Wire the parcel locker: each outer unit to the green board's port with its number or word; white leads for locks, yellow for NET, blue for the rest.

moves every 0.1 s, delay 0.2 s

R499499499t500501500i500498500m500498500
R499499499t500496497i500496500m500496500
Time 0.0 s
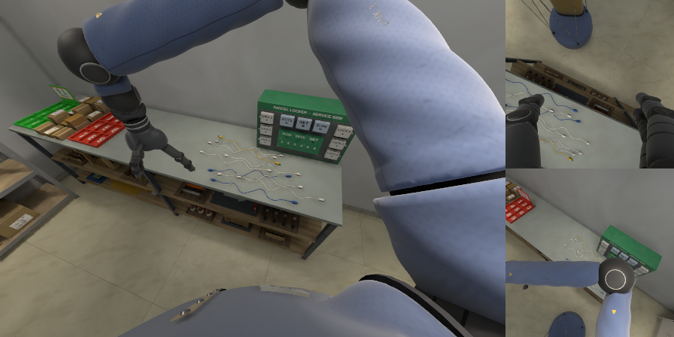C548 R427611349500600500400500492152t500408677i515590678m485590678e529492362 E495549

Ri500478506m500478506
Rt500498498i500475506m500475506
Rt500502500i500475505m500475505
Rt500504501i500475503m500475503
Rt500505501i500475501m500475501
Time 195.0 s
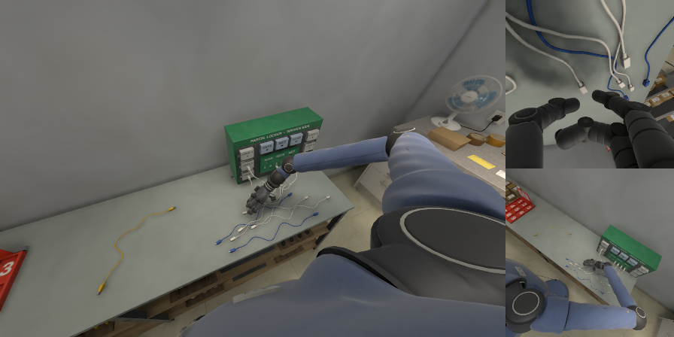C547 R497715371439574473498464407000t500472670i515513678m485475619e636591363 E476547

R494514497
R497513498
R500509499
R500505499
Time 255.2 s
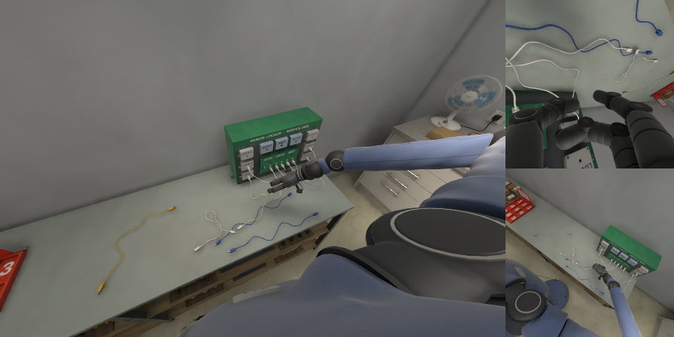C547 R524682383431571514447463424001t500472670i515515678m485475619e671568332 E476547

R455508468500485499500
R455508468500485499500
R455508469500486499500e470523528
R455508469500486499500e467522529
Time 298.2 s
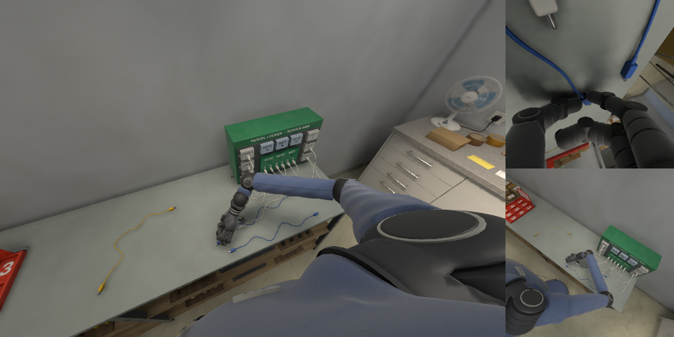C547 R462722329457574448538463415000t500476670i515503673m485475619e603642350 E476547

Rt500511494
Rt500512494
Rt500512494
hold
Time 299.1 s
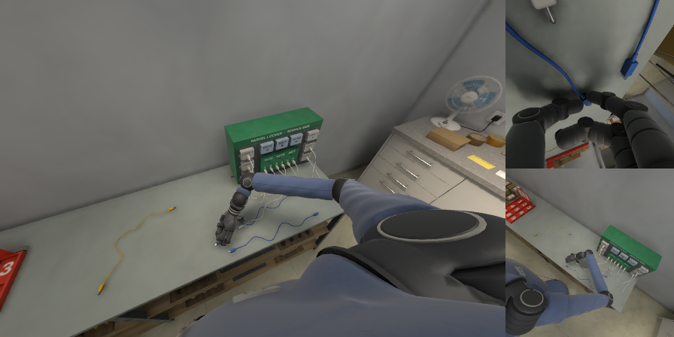C547 R460721329457574448538463415000t500478668i515504673m485475619e602642351 E476547

R462472485
R457468483
R455466482
R455466482
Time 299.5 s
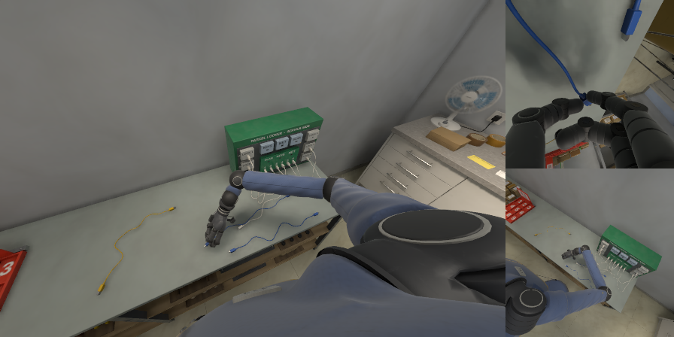C547 R445710323457574448538463415000t500478668i515504673m485475619e589644354 E476547

R455466482
R455466483e455495512
R456466483e456483521
R456465483499501500500e457480521
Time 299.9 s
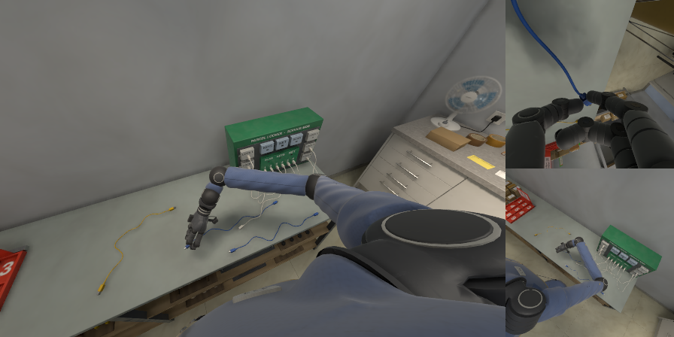C547 R429698317457574448538463415000t500478668i515504673m485475619e575644358 E476547

R456464485497502501500
R457464487496503502500
R460462490494504504500
R461459492491506505500
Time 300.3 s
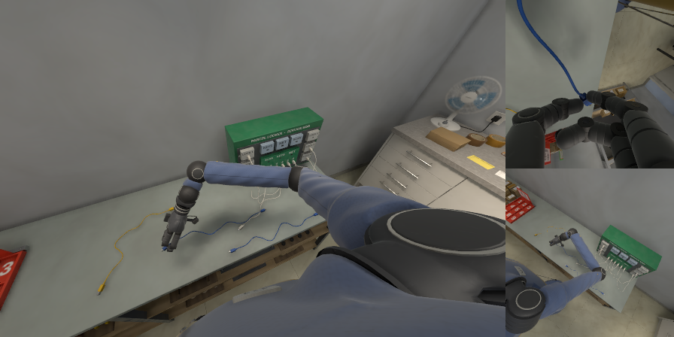C547 R408682310455572447536461415000t500478668i515504673m485475619e552638365 E476547

R463457496489508506500
R465456499488508507500
R468455504487508507500
R471454507487508507500
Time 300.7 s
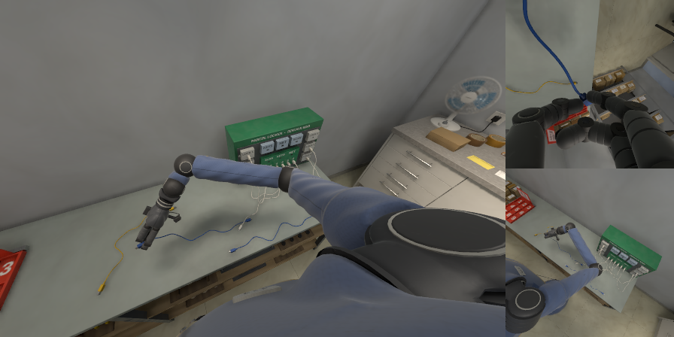C547 R393664308445560442531451419000t500478668i515504673m485475619e544639363 E476547

R474452510488508507500
R477451513488508507500
R480451516488508507500
R483451518488508507500
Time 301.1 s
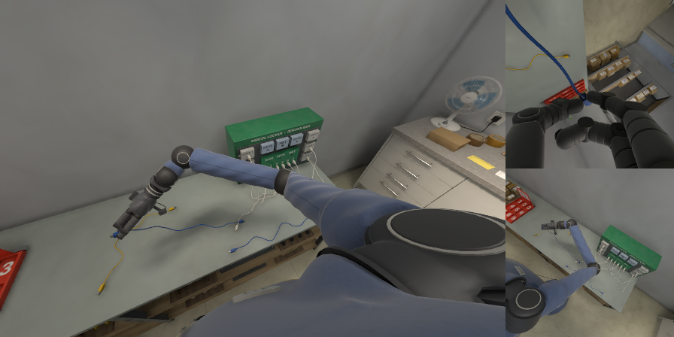C547 R382646312434546440528441424000t500478668i515504673m485475619e541640362 E476547

R486451521488508507500
R488451524489507507500
R490452525489507507500
R491452526488506507500
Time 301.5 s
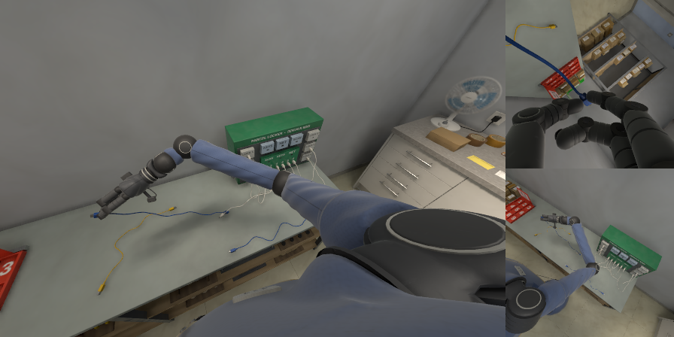C547 R375625321424529441526431432000t500478668i515504673m485475619e539642360 E476547

R493453527488506507500
R494453529488506507500
R497454530488506507500
R501456531489505506500
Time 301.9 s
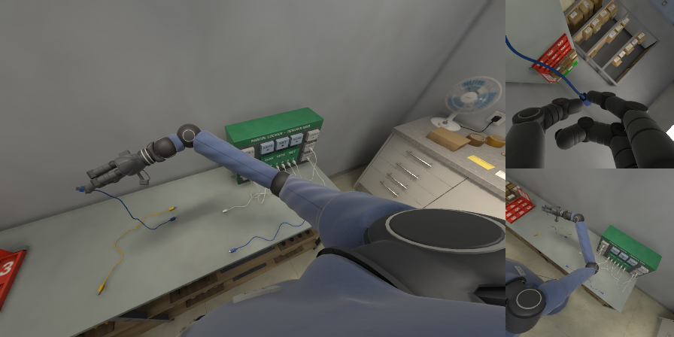C547 R372605333417512445527423442000t500478668i515504673m485475619e538642359 E476547

R508461533490505506500
R515468535490506506500
R524481535490506504500e518514490
R532492534490506503500
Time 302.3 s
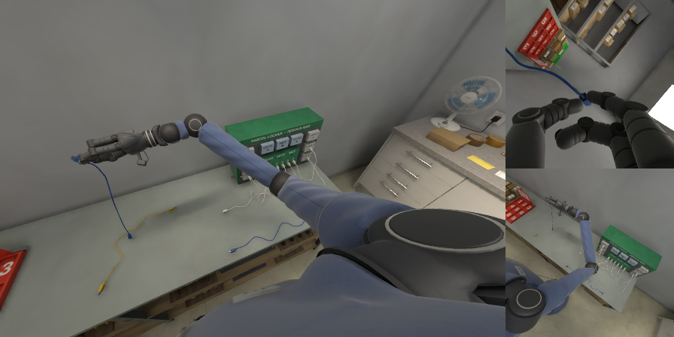C547 R374587348413497450530417453000t500478668i515504673m485475619e537643359 E476547

R538506530491506502500
R542516525491505500500
R543525519490505499500
R542530516489505499500
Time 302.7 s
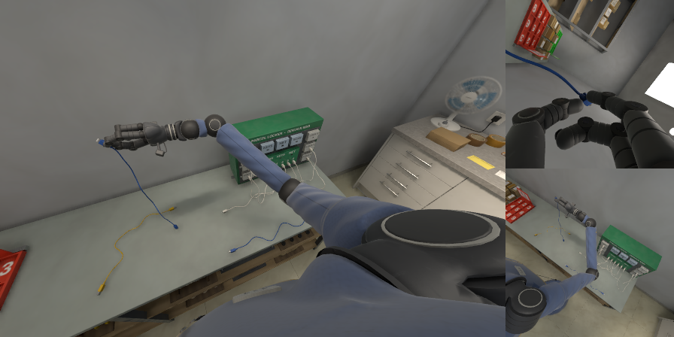C547 R390587364409488460528411463000t500478668i515504673m485475619e552651353 E476547

R541534513489504499500
R541535511489503498500
R542536510489504498500
R542535511489504498500
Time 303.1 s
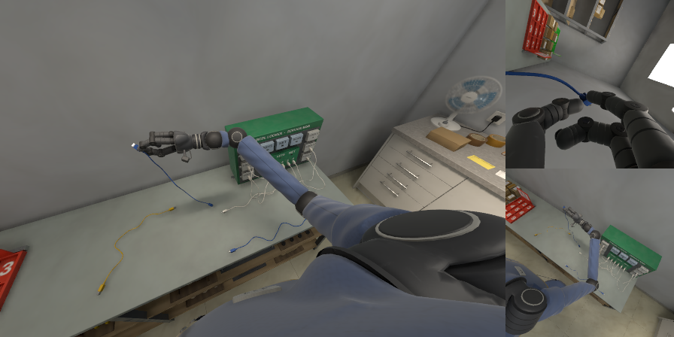C547 R408600370406484468524406477000t500478668i515504673m485475619e570660341 E476547

R543534510489504498500
R544533509489504498500
R545532509490505498500
R545530509490505498500e538507467
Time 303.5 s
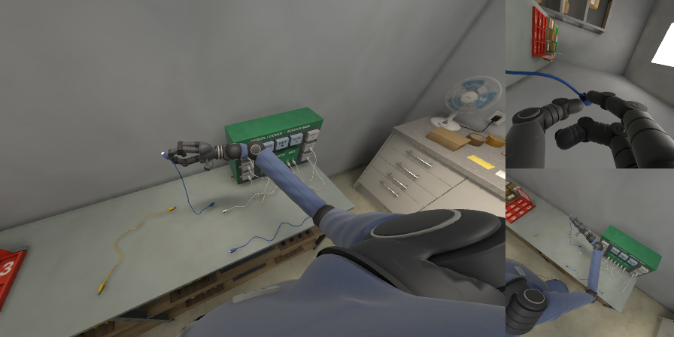C547 R427615376404483477519402491000t500478668i515504673m485475619e588666327 E476547

R546528508490505498500e537505467
R548527507490505498500e538502468
R549526507491505498500e539499468
R549525507491505498500e538497468
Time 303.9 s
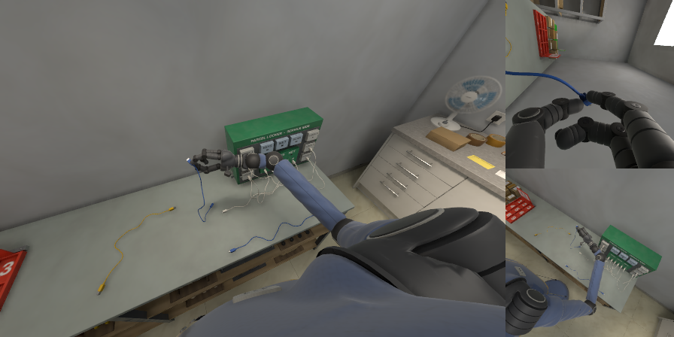C547 R446628380402483487516401504000t500478668i515504673m485475619e605668313 E476547

R550522506491505498500e536495468
R551520505491505498500e536494468
R551519505492506499500
R552518505492506499500
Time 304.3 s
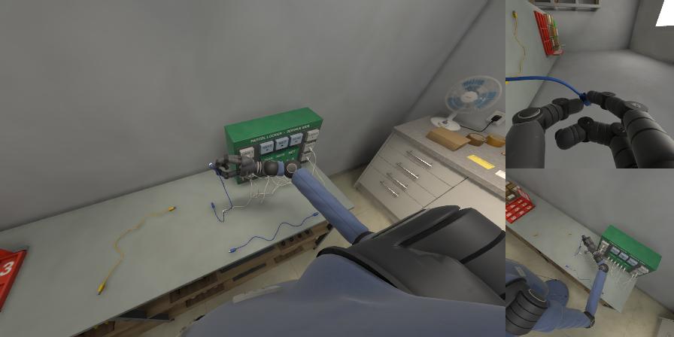C546 R468638384401486497514402516000t500478668i515504673m485475619e620666299 E476547

R553517504492506498500
R553515504492506498500
R553514504492506499500
R554513504492506499500
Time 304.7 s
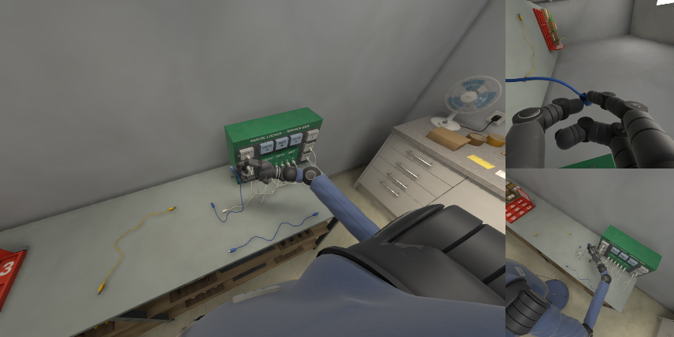C546 R488645387401488506513404525000t500478668i515504673m485475619e631663289 E476547

R554513504492507499500
R553514505492507500500
R552515506492507501500
R552516508492507501500
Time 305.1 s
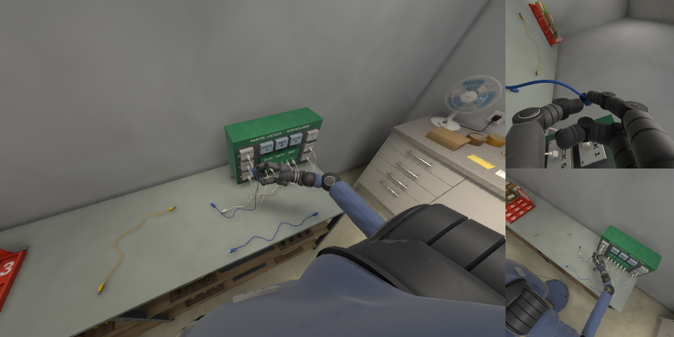C546 R514652390402492518515408537000t500478668i515504673m485475619e645656272 E476547

R551518511491508501500
R547521515491508502500
R540525520492507502500
R532528526493505502500
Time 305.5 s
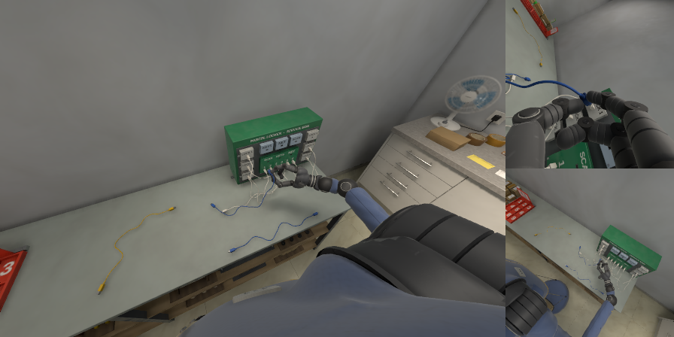C546 R535660395405493529520414546000t500478668i515504673m485475619e650653262 E476547

R519531532495504502500
R507532537
R494532540
R487528539
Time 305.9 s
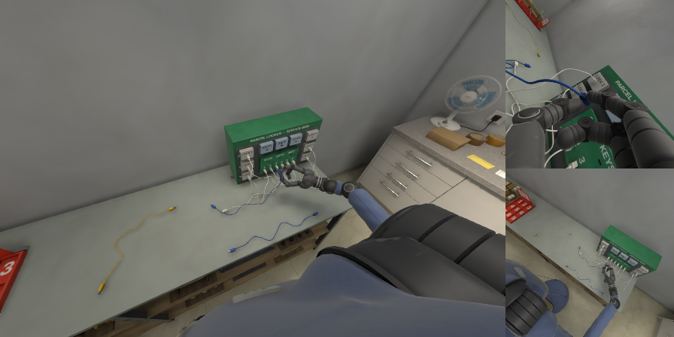C546 R545672406407493535526418551000t500478668i515504673m485475619e648654265 E476547

R490516525499501499500
R496504508
hold
hold
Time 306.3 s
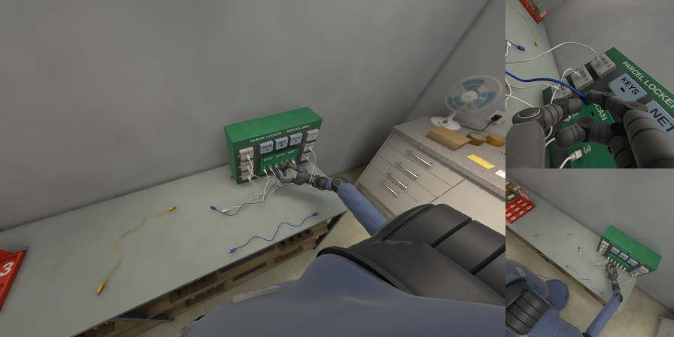C547 R542682419407493535526418552000t500478668i515504673m485475619e642657280 E476547

hold
hold
R493505514
R488511526
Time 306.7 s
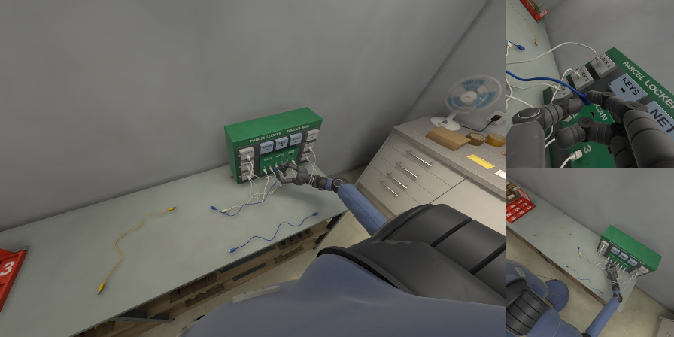C546 R542682420407493536526418552000t500478668i515504673m485475619e642657280 E476547

R488510525
R492505516
R496500506
hold
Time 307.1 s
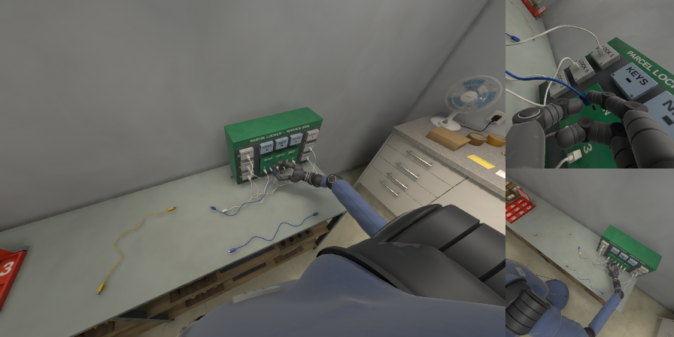C547 R538686428407493535526418552000t500478668i515504673m485475619e638658288 E476547

hold
hold
hold
hold
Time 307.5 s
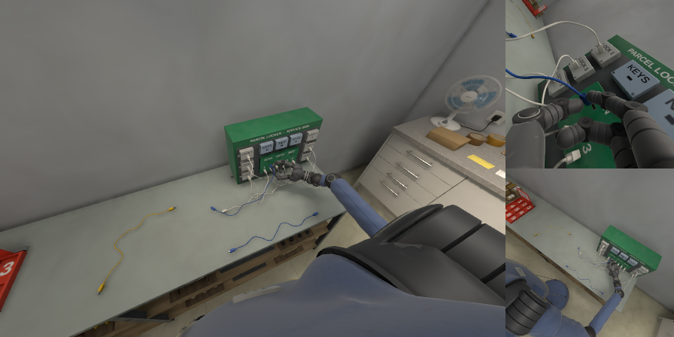C546 R537686429407493536526418551000t500478668i515504673m485475619e637658291 E476547

hold
hold
hold
hold
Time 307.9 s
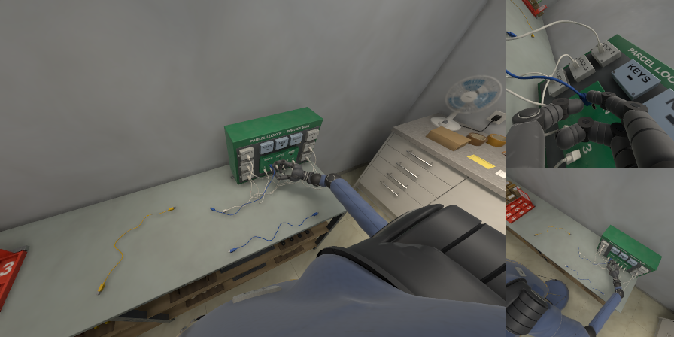C547 R537686429407493536526418552000t500478668i515504673m485475619e637658290 E476547

hold
hold
hold
hold
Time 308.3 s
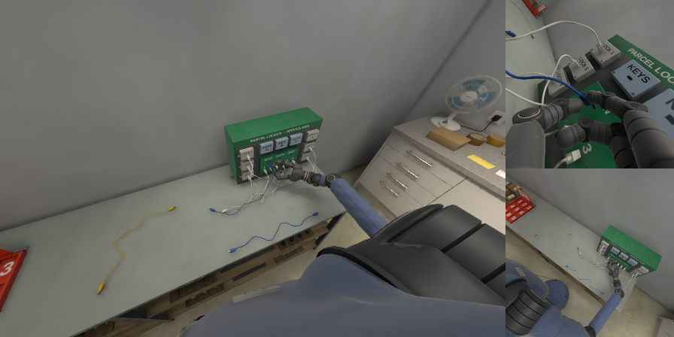C546 R537686429407493536526418552000t500478668i515504673m485475619e637658290 E476547

hold
hold
hold
hold
